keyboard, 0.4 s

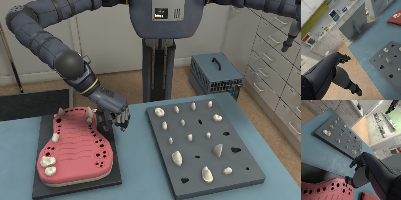R -91 562 570, 0 98 -19, 100 0 1, 18, tips 15 24 124, 15 71 125, 6 44 73, -10 40 66, -21 39 59. L 382 358 621, 0 100 0, -8 0 100, 96, tips 15 12 123, 21 -106 124, 4 -106 125, -13 -107 122, -28 -104 102. Base. Camera 682, 1 63 78, 100 -2 0

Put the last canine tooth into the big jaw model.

R> d115 s3 k7 q5 l1 index 0 -1 0
